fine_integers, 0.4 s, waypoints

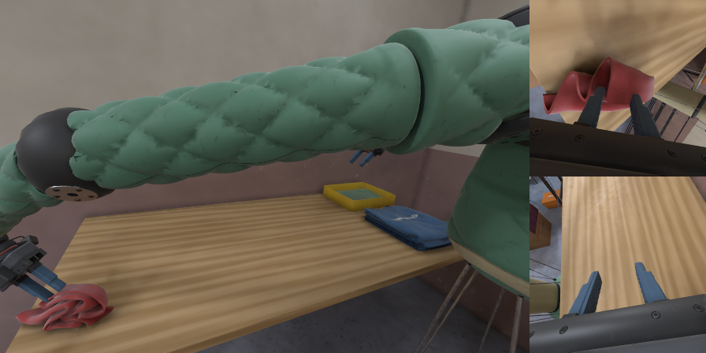R 680 -148 329, 0 70 -71, 100 0 0, 49. L 560 893 66, -25 -66 -71, -28 -65 71, 38. Base. Camera -72 637 531, 87 -40 -28, -40 -91 7
68028,-14841,32933,-17617,-17608,-7206,4945,56034,89318,6648,23189,-4587,-1657,3793,0,0,0

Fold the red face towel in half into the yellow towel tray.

68042,-14898,32929,-17619,-17610,-7207,4945,55793,88769,6448,23198,-4647,-1480,3793,-2,58,1
